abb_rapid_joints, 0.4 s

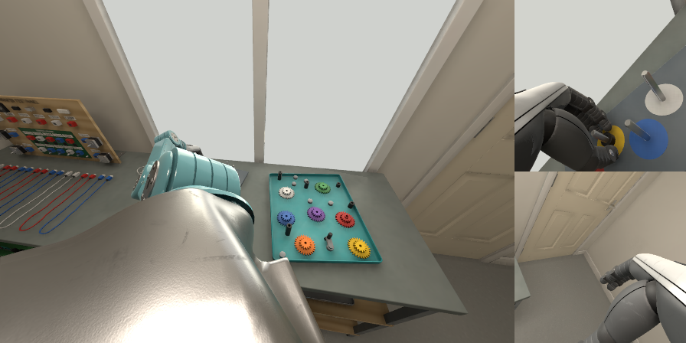R joints 120 26 -61 98 80 -114 66, 459 -111 506, 0 0 -100, 100 0 0, 96, tips 15 -12 123, 21 106 124, 4 106 125. L joints -30 42 84 51 62 -58 -37, 21 818 26, 0 0 -100, -58 -81 0, 19, tips 15 -30 124, 24 -65 125, 6 -65 125. Torso joints 314. Base. Head 71 42. Camera 93 79 577, 24 71 -66, 95 -32 0
T_ROB_R: MoveAbsJ [120.3,26.0,-61.3,97.6,80.0,-113.7,66.4], vmax, fine, tool0;
T_ROB_R: g_MoveTo 96.0;
T_ROB_R: Set_thumb [15.0,-12.0,123.1];
T_ROB_R: Set_index [21.2,105.6,124.3];
T_ROB_R: Set_middle [4.0,106.3,125.3];
T_ROB_L: MoveAbsJ [-30.1,41.8,84.2,50.6,62.3,-57.9,-37.2], vmax, fine, tool0;
T_ROB_L: g_MoveTo 19.2;
T_ROB_L: Set_thumb [15.0,-30.4,123.6];
T_ROB_L: Set_index [24.1,-64.5,124.9];
T_ROB_L: Set_middle [6.0,-64.8,125.0];
Set_torso [314.2];
Set_base [0.0,0.0,0.0];
Set_head [71.2,41.6];

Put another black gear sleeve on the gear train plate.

T_ROB_L: MoveAbsJ [-33.3,40.3,85.5,60.0,60.6,-62.1,-29.5], vmax, fine, tool0;
T_ROB_L: g_MoveTo 23.9;
T_ROB_L: Set_thumb [15.0,-28.2,123.6];
T_ROB_L: Set_index [24.2,-66.2,124.9];
T_ROB_L: Set_middle [6.0,-66.4,125.0];
Set_base [0.0,-0.1,0.0];
